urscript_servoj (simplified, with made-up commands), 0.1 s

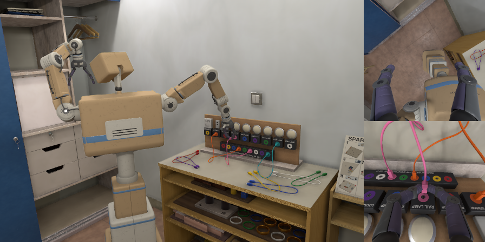R joints 12 128 -87 106 -2 3 56, 106 -730 162, 21 -31 -93, 83 55 0, 6, tips 0 -11 145, 0 12 146. L joints 161 13 -147 66 79 115 13, 333 197 588, 15 -1 -99, 0 -100 0, 126, tips 0 75 146, 0 -74 147. Torso joints 587. Base. Camera -1587 128 741, 93 -28 -23, -30 -95 -5
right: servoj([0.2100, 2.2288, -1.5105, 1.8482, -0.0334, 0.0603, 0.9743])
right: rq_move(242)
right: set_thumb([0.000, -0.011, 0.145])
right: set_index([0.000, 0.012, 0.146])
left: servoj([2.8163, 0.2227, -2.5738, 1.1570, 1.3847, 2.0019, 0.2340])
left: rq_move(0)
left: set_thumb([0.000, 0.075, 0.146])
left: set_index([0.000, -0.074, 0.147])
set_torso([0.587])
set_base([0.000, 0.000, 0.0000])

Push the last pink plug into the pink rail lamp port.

right: servoj([0.2093, 2.2182, -1.5110, 1.8416, -0.0322, 0.0563, 0.9702])
right: rq_move(255)
right: set_thumb([0.000, 0.000, 0.141])
right: set_index([0.000, -0.006, 0.138])
set_base([0.000, 0.000, 0.0001])
